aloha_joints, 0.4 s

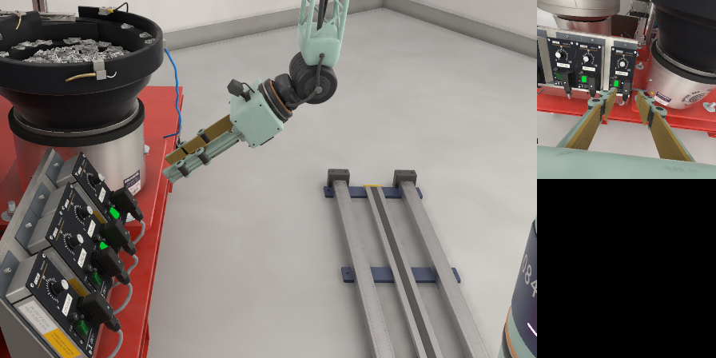R joints 68 79 93 105 51 11, 588 -704 476, 80 0 -60, 0 -100 -1, 52. Torso joints 23. Base. Camera 477 590 1179, -6 -87 -49, -100 4 4
[1.185, 1.372, 1.618, 1.838, 0.885, 0.189, 0.29, 0.023, 0.000, 0.000, 0.000]

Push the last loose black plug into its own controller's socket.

done
